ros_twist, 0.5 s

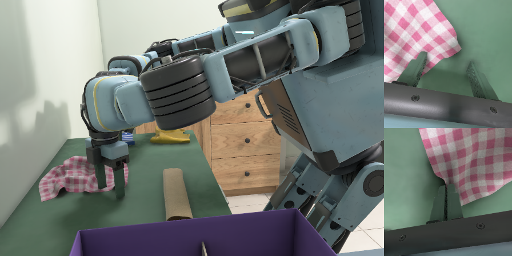R 524 -108 809, 0 0 -100, 98 18 0, 2. L 522 111 793, 0 0 -100, -65 76 0, 66. Base. Camera 396 865 1153, -10 -95 -28, -99 11 -4

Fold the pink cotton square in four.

right_twist: {linear: {x: 0.000, y: 0.000, z: 0.000}, angular: {x: 0.00, y: 0.00, z: 0.00}}
right_gripper: {position: 0.003}
left_twist: {linear: {x: 0.045, y: 0.004, z: -0.001}, angular: {x: 0.00, y: 0.00, z: 0.00}}
left_gripper: {position: 0.066}
cmd_vel: {linear: {x: 0.000, y: 0.000}, angular: {z: 0.000}}
